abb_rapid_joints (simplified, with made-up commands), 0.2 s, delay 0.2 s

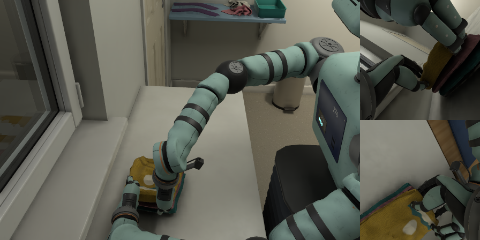R joints 105 0 -101 48 124 -84 0, 513 89 873, 16 -67 -73, 7 74 -67, 22, tips 13 22 104, 17 57 105, 4 57 105. L joints 50 20 -9 52 133 -84 -78, 611 81 876, 29 -69 -66, 7 70 -71, 19, tips 13 -24 104, 18 -55 105, 4 -55 105. Torso joints 231. Base. Camera 429 658 1542, 6 -81 -58, -100 -8 1
T_ROB_R: MoveAbsJ [105.3,-0.2,-100.6,47.7,123.6,-83.8,0.2], v10, fine, tool0;
T_ROB_R: g_MoveTo 22.2;
T_ROB_R: Set_thumb [12.9,22.2,104.4];
T_ROB_R: Set_index [17.4,56.9,105.2];
T_ROB_R: Set_middle [3.6,57.1,105.0];
T_ROB_L: MoveAbsJ [49.6,20.0,-8.8,51.6,132.7,-84.3,-78.0], v10, fine, tool0;
T_ROB_L: g_MoveTo 18.6;
T_ROB_L: Set_thumb [12.8,-23.7,104.4];
T_ROB_L: Set_index [17.6,-54.6,105.4];
T_ROB_L: Set_middle [3.5,-55.4,105.2];
Set_torso [230.7];
Set_base [0.0,0.0,0.0];

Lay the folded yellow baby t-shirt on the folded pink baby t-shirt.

T_ROB_R: MoveAbsJ [105.7,-0.1,-101.0,48.2,123.8,-82.6,0.1], v10, fine, tool0;
T_ROB_R: g_MoveTo 0.0;
T_ROB_R: Set_thumb [14.2,40.0,99.2];
T_ROB_R: Set_index [17.3,45.0,102.0];
T_ROB_R: Set_middle [3.6,50.9,103.1];
T_ROB_L: MoveAbsJ [49.6,20.3,-9.1,52.2,132.2,-84.1,-77.4], v20, fine, tool0;
T_ROB_L: g_MoveTo 0.0;
T_ROB_L: Set_thumb [13.8,-40.5,99.3];
T_ROB_L: Set_index [17.6,-42.6,101.6];
T_ROB_L: Set_middle [3.5,-49.9,103.2];
Set_base [0.1,0.2,0.0];
